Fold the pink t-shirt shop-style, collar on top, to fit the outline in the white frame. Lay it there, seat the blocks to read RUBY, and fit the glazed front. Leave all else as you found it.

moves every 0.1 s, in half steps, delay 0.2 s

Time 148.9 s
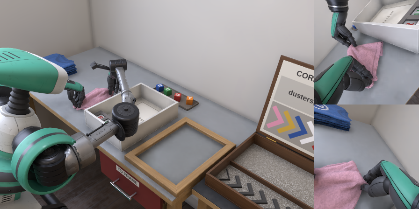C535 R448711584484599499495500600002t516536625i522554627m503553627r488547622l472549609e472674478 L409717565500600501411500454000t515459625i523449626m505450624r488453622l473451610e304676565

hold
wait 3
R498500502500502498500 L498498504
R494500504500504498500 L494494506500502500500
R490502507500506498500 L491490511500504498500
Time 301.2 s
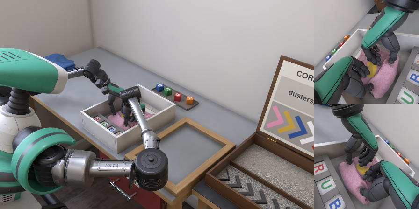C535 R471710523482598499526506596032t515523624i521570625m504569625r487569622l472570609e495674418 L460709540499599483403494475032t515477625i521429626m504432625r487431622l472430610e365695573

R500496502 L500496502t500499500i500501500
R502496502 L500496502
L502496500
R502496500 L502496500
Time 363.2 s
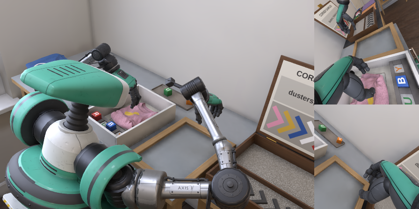C535 R542681490505600506562492578034t515522625i521571625m504571625r487571621l472574609e545664390 L470687526499600500406499533047t515484624i524422625m507422625r490460566l478461560e386690554

L536498528502472502500
L536498528502472502500
L536498528500472502500
L536498528500470502500
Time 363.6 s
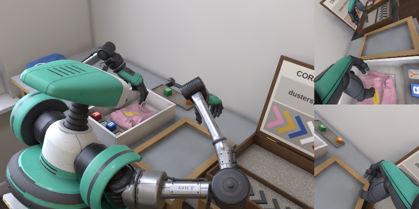C535 R542681490505600506562492578034t515522625i521571625m504571625r487571621l472574609e545664390 L477686532498600500401498515047t515484624i524422625m507422625r490460566l478461560e392688555

L536498528500470502500
L537498526502470500500
L539498528502470500500
L539498528502470502500
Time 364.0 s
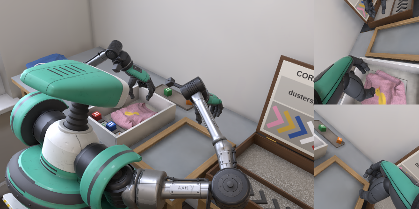C535 R543681490505600506562492578034t515522625i521571625m504571625r487571621l472574609e545664390 L484686538496600498400496494047t515484624i524422625m507422625r490460566l478461560e398687555

L539498528500470502500
L539498528500468502500
L539500528502468502500
L541500526502470502500
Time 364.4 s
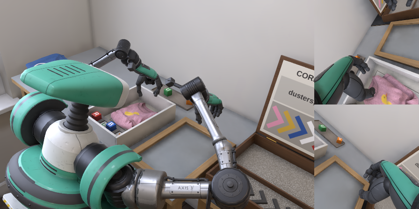C535 R543681490505600506562492578034t515522625i521571625m504571625r487571621l472574609e545664390 L492686543495600498404495473047t515484624i524422625m507422625r490460566l478461560e405685555

L541500526500470500500
L541500526500470500500
L541502526500468502500e538482492
L541502526500470502500e538480490
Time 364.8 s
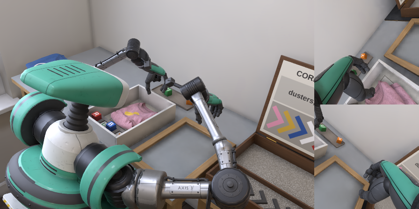C535 R543681490505600506562492578034t515522625i521571625m504571625r487571621l472574609e545664390 L501686549495600497412494453047t515484624i524422625m507422625r490460566l478461560e413682554

L541504526500470500500
L541504524500470500500
L541508522500470500500
L541506522500472502500
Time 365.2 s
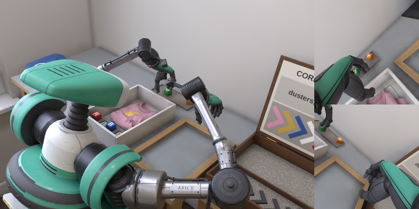C535 R543681490505600506562492578034t515522625i521571625m504571625r487571621l472574609e545664390 L509687554494600495424492435047t515484624i524422625m507422625r490460566l478461560e422679551

L539508524500472502500
L539506524500472500500
L537508524500474500500
L537508524500474500500
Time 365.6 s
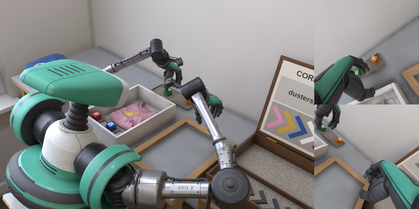C535 R543681490505600506562492578034t515522625i521571625m504571625r487571621l472574609e545664390 L517689559494600492439490421047t515484624i524422625m507422625r490460566l478461560e430676547

L535510524500476500500
L535512524500476500500
L535518524500478500500
L533526522500478500500
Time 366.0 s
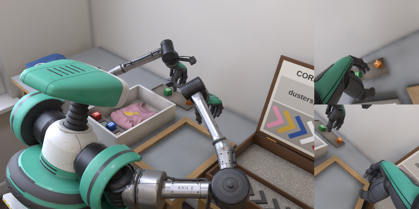C535 R543681490505600506562492578034t515522625i521571625m504571625r487571621l472574609e545664390 L525691564495599491454489412047t515484624i524422625m507422625r490460566l478461560e439673542

L531530524500478500500
L529534525500480498500
L529534523500482498500
L527536521500482500500
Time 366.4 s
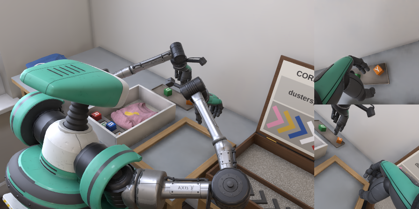C535 R543681490505600506562492578034t515522625i521571625m504571625r487571621l472574609e545664390 L531696569496599489468488406047t515484624i524422625m507422625r490460566l478461560e447672535

L525534519500484500500
L521530517500486500500
L513516513
hold
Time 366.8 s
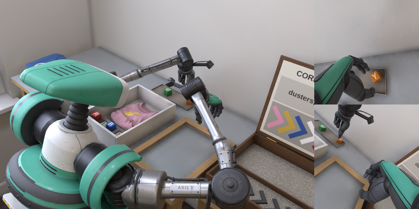C535 R543681490505600506562492578034t515522625i521571625m504571625r487571621l472574609e545664390 L537703573497599487480487403047t515484624i524422625m507422625r490460566l478461560e455669526

hold
hold
hold
L502502498t500498500i500501500m500501500
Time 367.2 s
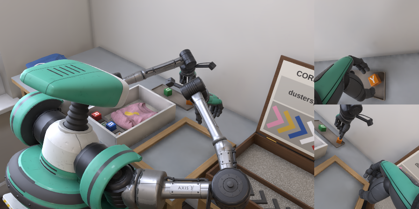C535 R543681490505600506562492578034t515522625i521571625m504571625r487571621l472574609e545664390 L538705575497599488482487402047t515484624i524422625m507422625r490460566l478461560e457668523

L502506498t500493499i500503499m500503499r500500499l501500499e492500506
L502510498t500498500i500501500m500501500r500499500l501500500e492502508
L500510502t500494500i500503500m500503500r500500499l500499499e492504508
L502510500500500498500t500502501i500500501m500500501r500500501l500500501e496504506
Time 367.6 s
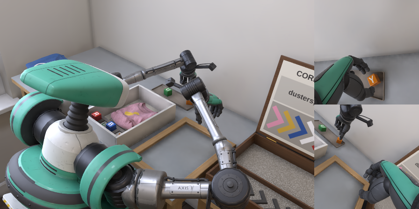C535 R543681490505600506562492578034t515522625i521571625m504571625r487571621l472574609e545664390 L538706574497599488482488402041t515480624i524424625m507424625r490460565l479461559e456668524

L500510498
L500510498i500499500m500499500
L498514500
L500512500
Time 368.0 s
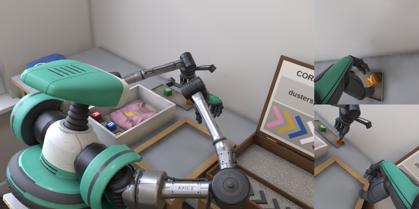C535 R542681490505600506562492578034t515522625i521571625m504571625r487571621l472574609e545664390 L538708574498599488482488402042t515481625i524424626m507424626r490460566l479461560e455669525

L500512500
L500510500
L500510500
L500512498e496498504
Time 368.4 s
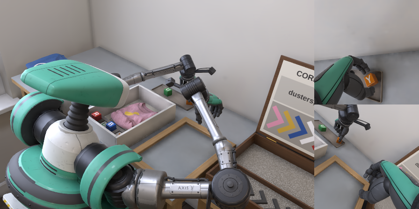C535 R543681490505600506562492578034t515522625i521571625m504571625r487571621l472574609e545664390 L538711574498599488482488402043t515482625i524424625m507424625r490460566l479461560e455671526

L500510498e496496506
hold
L498500500500500500500
hold
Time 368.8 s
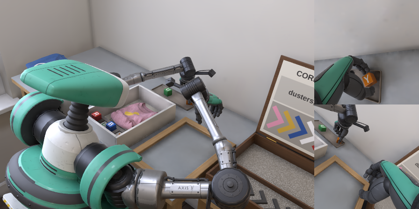C535 R543681490505600506562492578034t515522625i521571625m504571625r487571621l472574609e545664390 L539713574498599488482488402043t515482625i524424625m507424625r490460566l479461560e454671527

hold
Lt500496500i500503500m500503500
Lt500494500i500505500m500505500
Lt500494500i500505500m500505500
Lt500495500i500505500m500505500
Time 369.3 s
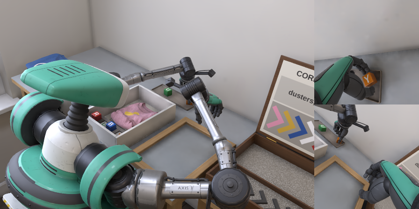C535 R543681490505600506562492578034t515522625i521571625m504571625r487571621l472574609e545664390 L538713574498599488482488402039t515480625i524426625m507426625r490460566l479461560e454671527

Lt500495500i500505500m500505500
Lt500495500i500505500m500505500
Lt500497499i500501500m500501500
Lt500492498i499502499m500503499r500500498l500500498
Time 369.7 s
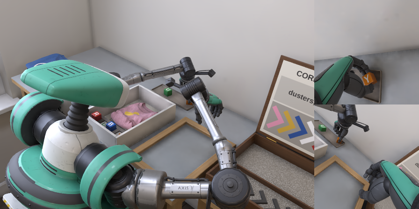C535 R543681490505600506562492578034t515522625i521571625m504571625r487571621l472574609e545664390 L538713574498599488482488402028t515475625i524432626m507432626r490460566l479461560e454671527

Lt501487496i499505498m499505497r500500497
Lt501486496i499506498m499506497r500500497l501500497
Li499507499m500507498r500500497l501499497
Lm500507498r500500497
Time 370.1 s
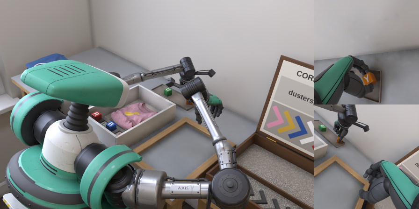C535 R543681490505600506562492578034t515522625i521571625m504571625r487571621l472574609e545664390 L538713574498599488482488402026t515473624i523432625m506432625r490460564l479461558e454671527

Lr500500497l500500498
Li500507498r500500497l500500498
hold
Lr500499497l500499498
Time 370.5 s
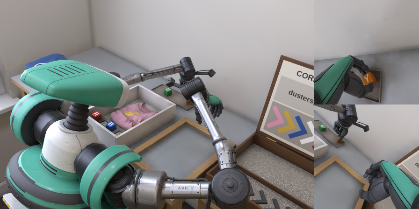C535 R543681490505600506562492578034t515522625i521571625m504571625r487571621l472574609e545664390 L538713574498599488482488402026t515472624i523432626m506432625r490460560l479461555e454671527

hold
hold
R502498496 L500486500r499499499l500499498
R506498492 L500472498500502500500
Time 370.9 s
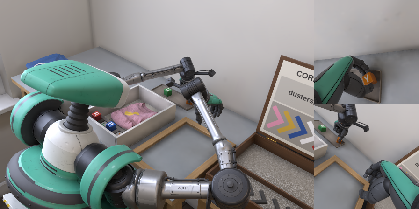C535 R543681490505600506562492578034t515522625i521571625m504571625r487571621l472574609e545664390 L538713574498599488482488402026t515473624i524432625m506432625r490459557l479460553e454671527

R507498488500502500500 L498460496
R509500486 L496458494r500499499
R509500484 L494456494500504500500
R509498484 L491456490500506502500
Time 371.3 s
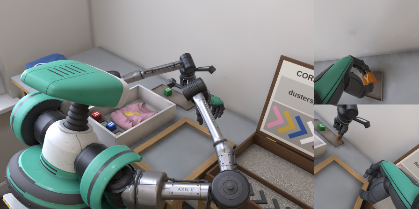C535 R544681488505600506562492578034t515522625i521571625m504571625r487571621l472574609e545664388 L538706574498599488481488403026t515473624i524432625m506432625r490458556l478459551e454668526

R511498481500502500500 L487456485500508502500
R511498481 L483452475500510500500
R511498479 L476454467500514500500
R511498479500502500500 L472456461498514500500
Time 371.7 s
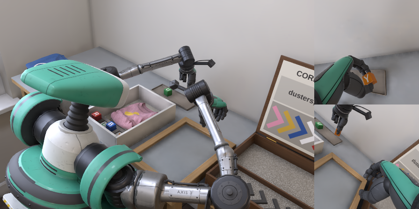C535 R546681485505600506563492577034t515522625i521571625m504571625r487571621l472574609e544665384 L536697571497599489476488404026t515473624i524432625m506432625r490458556l478459551e450665531

R513498477 L468462456498514500500
R513498477 L467470452498516500500
R513498477 L467482450498516500500e462498532
R513500477500502500500 L467492452498516502500e461500528
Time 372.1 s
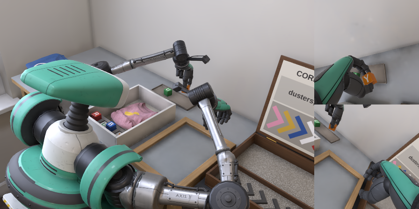C535 R549681480505600507564492577034t515522625i521571625m504571625r487571621l472574609e542666380 L530690562496599489466489407026t515473624i524432625m506432625r490458556l478459551e442664539

R513500477 L467496452500514502500
R513500477 L467496450500514502500
R513498477 L467496448498516500500
R513498477 L465496448498516500500
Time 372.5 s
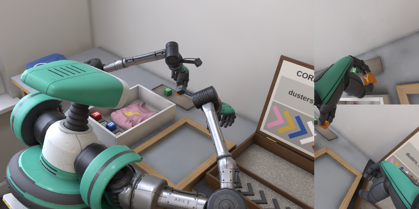C535 R551681476505600507564492576034t515522625i521571625m504571625r487571621l472574609e541667376 L524688552495599490456489411026t515473624i524432625m506432625r490458556l478459551e435665544

R513498477500502498500 L467498448498514502500
R513498477 L467496448498514502500
R511498477 L469498448498514502500
R511498479 L469498450498514500500e480500509
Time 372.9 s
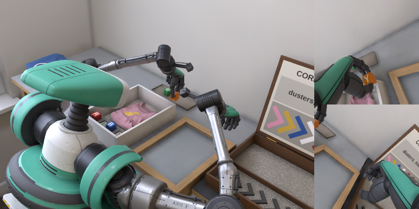C535 R554680471506600507565491576034t515522625i521571625m504571625r487571621l472574609e539668372 L517688542494599490448488416026t515473624i524432625m506432625r490458556l478459551e430666547

R509500482 L469498452500512500500e482496507
R509500482 L470498454500512500500e482488507
R507500484 L472500457498510502500e484482505
R509498486500502500500 L476500461498510502500e484484505
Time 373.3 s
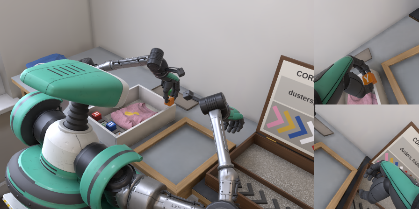C535 R556680467506600507565491576034t515522625i521571625m504571625r487571621l472574609e537669368 L511687532493599491440489421026t515473624i524432625m506432625r490458556l478459551e426666549

R507496488 L478496463500508500500
R505500488 L480500467500508500500
L489498481
hold
